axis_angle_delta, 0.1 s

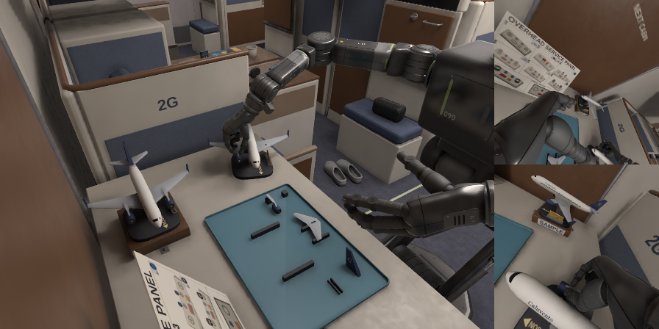R 611 -359 87, 2 9 -100, 98 -18 1, 0, tips 26 37 124, 21 57 122, 6 40 64, -11 45 113, -20 38 54. L 592 193 366, 7 -98 -16, -93 -13 34, 96, tips 15 12 123, 21 -106 124, 4 -106 125, -13 -107 122, -28 -104 102. Base. Camera 928 464 694, -31 -73 -60, -91 41 -3

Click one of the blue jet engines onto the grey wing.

right position: 0.0 0.0 -0.2; rotation: 0.96 -0.04 -0.28 0.3; gripper: 0.4; thumb: 0.2 -0.7 0.0; index: -0.1 0.4 0.0; middle: 0.0 0.0 0.1; ring: 0.0 0.1 0.2; little: 0.0 0.0 0.0
left position: 0.0 0.0 0.0; rotation: 0.26 -0.96 0.10 0.1; thumb: 0.0 0.0 0.0
base: 0.0 0.0 0.0
